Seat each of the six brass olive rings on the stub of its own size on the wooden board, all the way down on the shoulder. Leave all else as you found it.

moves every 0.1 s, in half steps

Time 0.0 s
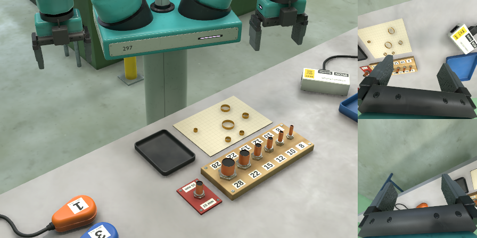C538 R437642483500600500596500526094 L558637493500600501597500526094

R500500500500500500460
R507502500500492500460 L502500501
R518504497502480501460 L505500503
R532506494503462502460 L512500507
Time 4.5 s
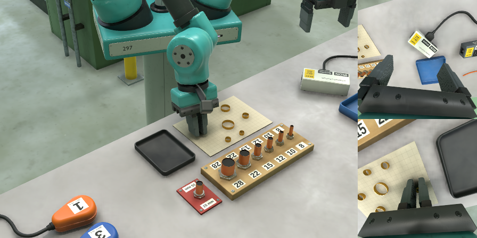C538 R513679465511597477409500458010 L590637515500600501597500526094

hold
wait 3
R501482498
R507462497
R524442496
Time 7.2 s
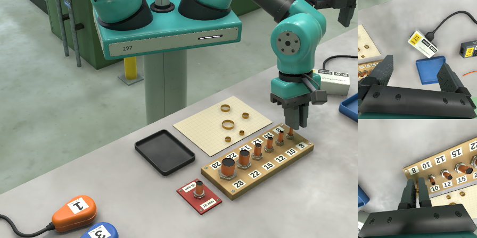C538 R566666455511597477409500458009 L590637515500600501597500526094

R500510500
R500508500
R499504502
R498504503
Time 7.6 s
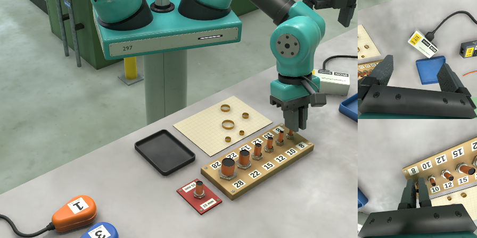C538 R566667455511597477409500458009 L591637515500600501597500526094

R500504500
hold
R500502500
R499502502
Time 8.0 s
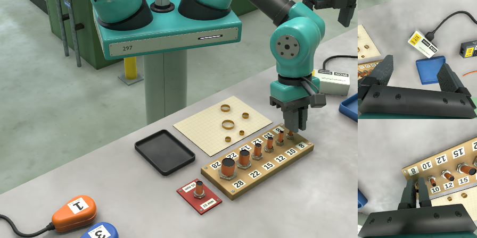C538 R566668455511597477409500458009 L591637515500600501597500526094

R499504502
R500506500
hold
hold
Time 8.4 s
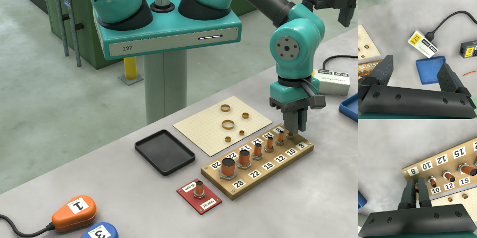C538 R566668455511597477409500458009 L590637515500600501597500526094

hold
R500506500
R500512500
R499518502
R499516502
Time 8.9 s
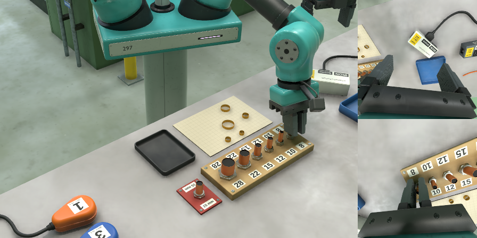C538 R566670455511597477409500458009 L591637515500600501597500526094

R500516500
R500514500
R500508500
hold
hold
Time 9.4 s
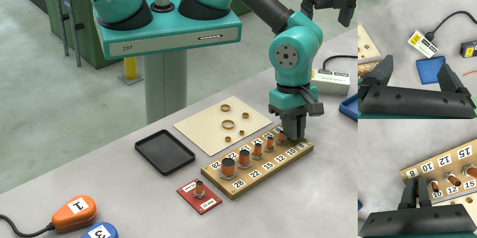C538 R566673455511597477409500458009 L590637515500600501597500526094

R500502500500500500512
hold
hold
R500500500
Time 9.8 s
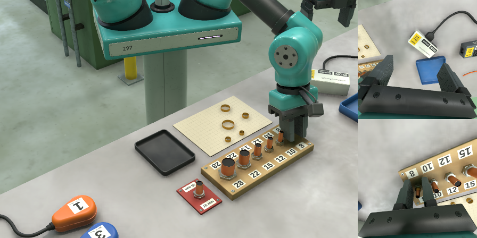C538 R566673455511597477409500458021 L590637515500600501597500526094

R500492500
R500476500
R493456503
R482440506
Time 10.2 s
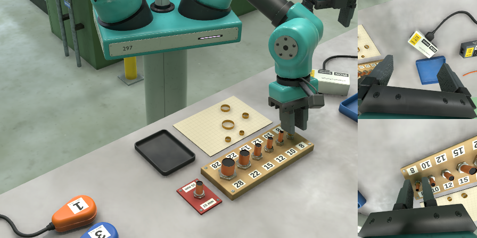C538 R565666455511597477409500458021 L591637515500600501597500526094

R458448512
R428476522
R410496529
R408500533
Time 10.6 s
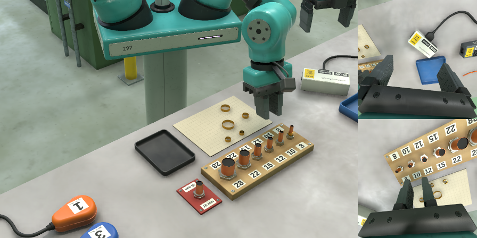C538 R549661461511597476409500458021 L591637515500600501597500526094

R420514528
R445542518
R470556510
R486548503
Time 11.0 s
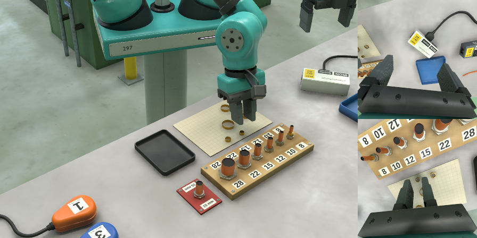C538 R538670464511597477409500458021 L590637515500600501597500526094

R497530501
R500514500
hold
hold
hold
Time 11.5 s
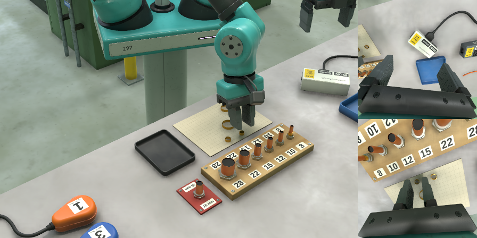C538 R538673464511597477409500458021 L590637515500600501597500526094

R506512494500500500504
R511524490
R508528491
R505524496
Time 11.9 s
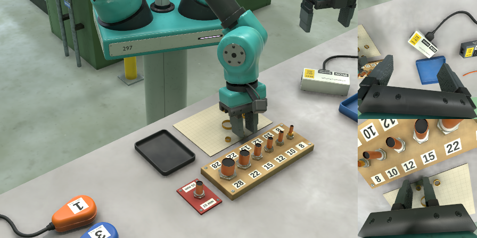C538 R540678462511597477409500458025 L590637515500600501597500526094

R501514498
R500504500
hold
hold
R500500500500500500475
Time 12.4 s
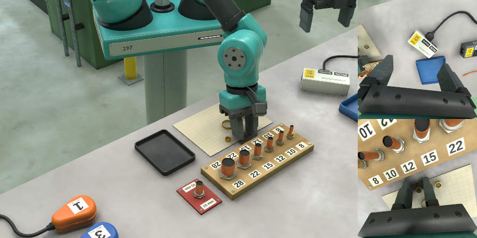C538 R540679462511597477409500458025 L590637515500600501597500526094

hold
hold
hold
hold
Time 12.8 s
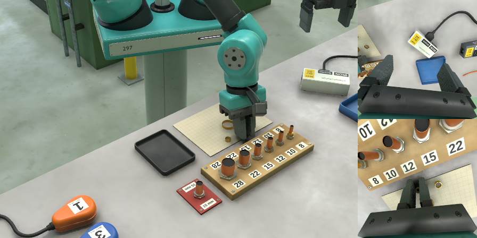C538 R540679462511597477409500458012 L590637515500600501597500526094

hold
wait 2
R501484498
R501466498
R508444495
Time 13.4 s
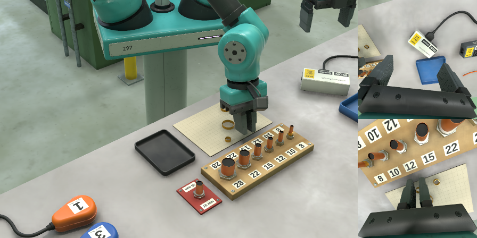C538 R540674462511597477409500458012 L590637515500600501597500526094

R516428489
R538428476
R557444464
R566472456
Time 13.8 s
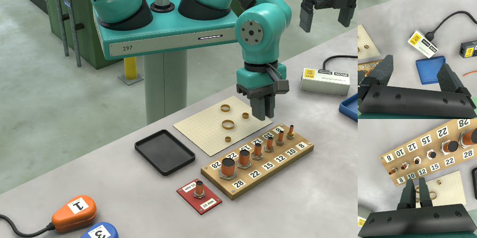C538 R550660456511597477409500458012 L590637515500600501597500526094

R566494456
R553508467
R532510478
R514508488
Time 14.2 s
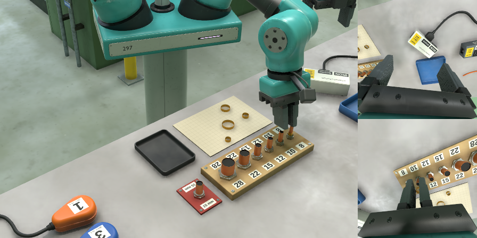C538 R559661450511597477409500458012 L590637515500600501597500526094

R505506496
hold
hold
hold
R500512500
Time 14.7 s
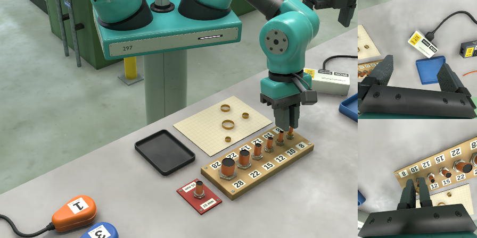C538 R559662449511597477409500458012 L591637515500600501597500526094

R499522502
R499524502
R500516500
R500512500
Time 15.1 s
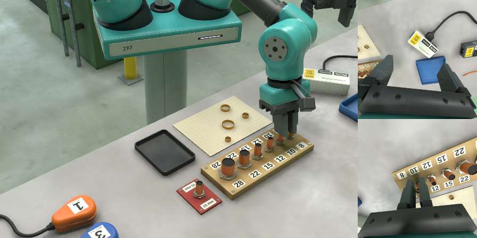C538 R559666449511597477409500458012 L591637515500600501597500526094

R500506500
R499504502
hold
R500502500
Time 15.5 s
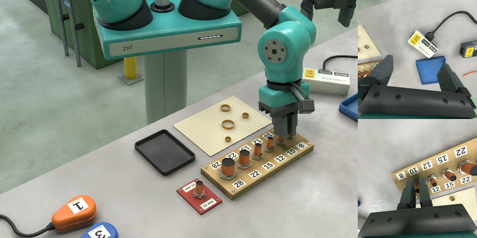C538 R559667450511597477409500458012 L590637515500600501597500526094

hold
R502504501
R501502503
R499504502
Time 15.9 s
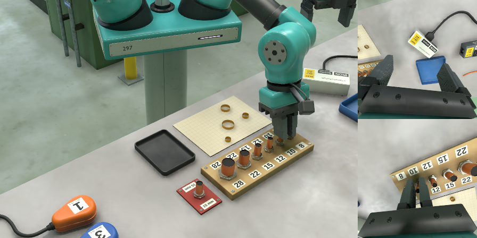C538 R559668450511597477409500458012 L590637515500600501597500526094

R500506500
hold
hold
hold
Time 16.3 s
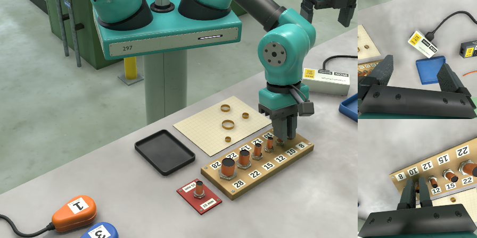C538 R559669450511597477409500458012 L591637515500600501597500526094

R500504500
R500510500
R500516500
R500518500
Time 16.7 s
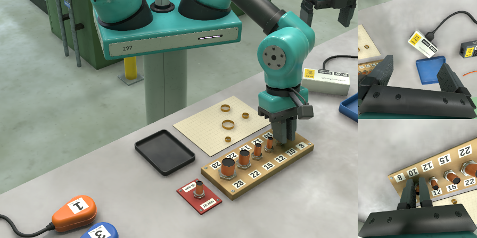C538 R559671450511597477409500458012 L590637515500600501597500526094

R500516500
R500512500
R500508500
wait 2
R500504500500500500510
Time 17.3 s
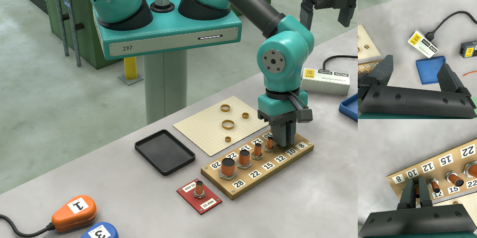C538 R559673450511597477409500458012 L590637515500600501597500526094

hold
R500504500
hold
R500492500
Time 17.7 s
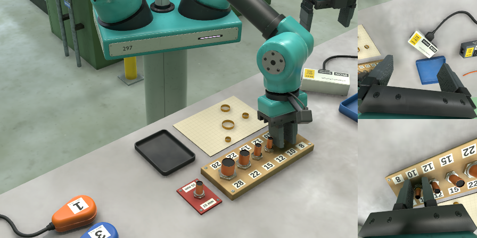C538 R559673450511597477409500458022 L590637515500600501597500526094

R500478500
R500456500
R497436501
R477434507
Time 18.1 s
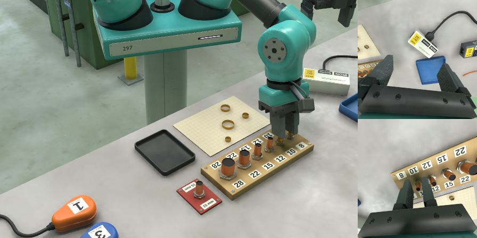C538 R559664450511597477409500458022 L591637515500600501597500526094

R446456516
R422480521
R410492525
R411502528
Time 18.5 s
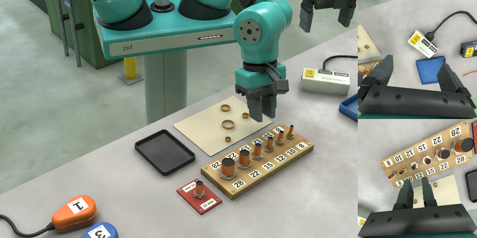C538 R544658454511597476409500458022 L591637515500600501597500526094

R413512524
R435530519
R466556510
R488566504
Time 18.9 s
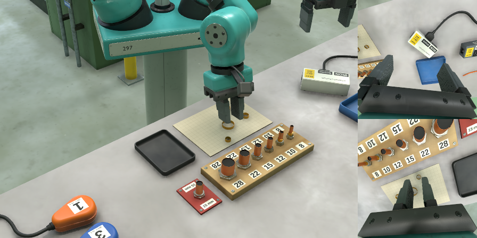C538 R530665458511597476409500458022 L591637515500600501597500526094

R497552501
R500530500
R500512500
R500502500
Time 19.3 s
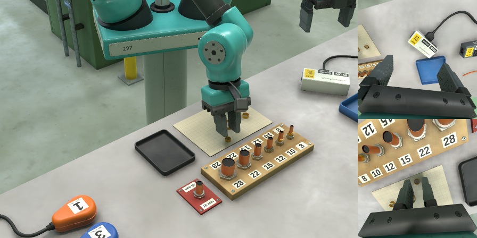C538 R530673458511597477409500458022 L590637515500600501597500526094

hold
hold
R506512494500500500505
R512524488
R508528491
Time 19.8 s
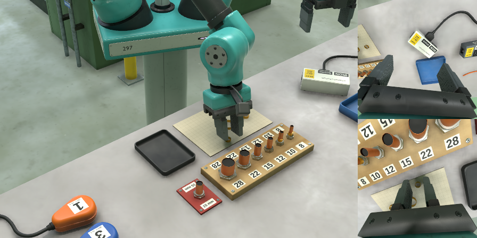C538 R531676457511597477409500458027 L591637515500600501597500526094

R503524495
R501514498
hold
hold
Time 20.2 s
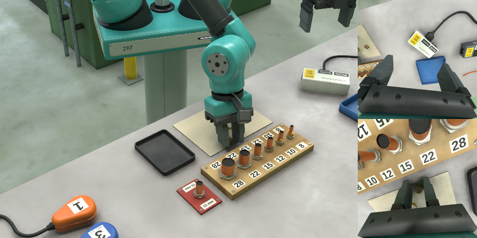C538 R531679456511597477409500458027 L590637515500600501597500526094

R500500500
R500500500500500500474
hold
hold
hold
